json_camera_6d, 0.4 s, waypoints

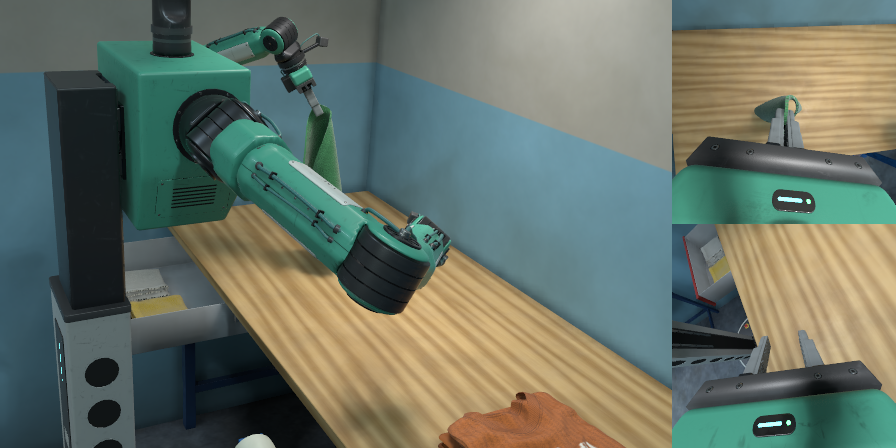R 87 133 1539, -35 49 80, 94 18 30, 42. L -47 -286 1925, 43 79 44, 22 38 -90, 3. Base. Camera 1696, 6 -93 -37
{"right": {"position": [0.087, 0.133, 1.539], "rotation": [0.002, -0.852, 0.524, 0.937, 0.184, 0.296], "gripper": 0.042}, "left": {"position": [-0.047, -0.286, 1.925], "rotation": [0.876, -0.482, 0.011, 0.219, 0.378, -0.899], "gripper": 0.003}, "base": [0.000, 0.000, 0.000]}

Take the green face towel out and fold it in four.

{"right": {"position": [0.087, 0.133, 1.539], "rotation": [0.003, -0.853, 0.523, 0.937, 0.184, 0.296], "gripper": 0.042}, "left": {"position": [-0.023, -0.292, 1.899], "rotation": [0.875, -0.483, 0.015, 0.223, 0.376, -0.899], "gripper": 0.000}, "base": [0.000, 0.000, 0.000]}
